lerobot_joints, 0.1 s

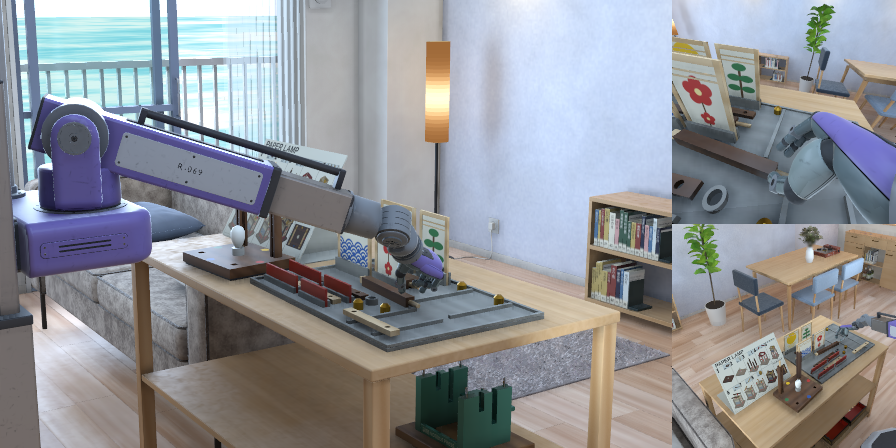R joints 21 71 127 49 -47 -30, 713 -103 837, 7 52 -85, 99 -12 1, 30, tips 15 25 122, 23 70 123, 7 70 123, -8 32 79, -18 32 71. Torso joints 696. Base. Camera -514 -1709 1399, 53 82 -21, 84 -54 -1
{"j1.pos": 21.0, "j2.pos": 71.1, "j3.pos": 127.0, "j4.pos": 49.0, "j5.pos": -47.1, "j6.pos": -30.3, "grip.pos": 32, "thumb_x.pos": 15.0, "thumb_y.pos": 25.0, "thumb_z.pos": 121.8, "index_x.pos": 23.4, "index_y.pos": 70.1, "index_z.pos": 122.7, "middle_x.pos": 6.8, "middle_y.pos": 69.8, "middle_z.pos": 122.9, "ring_x.pos": -8.2, "ring_y.pos": 31.5, "ring_z.pos": 78.6, "little_x.pos": -17.9, "little_y.pos": 32.0, "little_z.pos": 70.7, "t1.pos": 695.6, "forward.pos": 0.0, "left.pos": 0.0, "turn_left.pos": 0.0}

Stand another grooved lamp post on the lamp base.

{"j1.pos": 20.3, "j2.pos": 70.1, "j3.pos": 129.5, "j4.pos": 49.4, "j5.pos": -46.1, "j6.pos": -30.6, "grip.pos": 32, "thumb_x.pos": 15.0, "thumb_y.pos": 25.0, "thumb_z.pos": 122.6, "index_x.pos": 23.5, "index_y.pos": 70.1, "index_z.pos": 122.7, "middle_x.pos": 6.8, "middle_y.pos": 70.0, "middle_z.pos": 122.9, "ring_x.pos": -8.4, "ring_y.pos": 31.4, "ring_z.pos": 77.5, "little_x.pos": -17.9, "little_y.pos": 32.6, "little_z.pos": 70.3, "t1.pos": 695.5, "forward.pos": 0.1, "left.pos": -0.1, "turn_left.pos": 0.0}
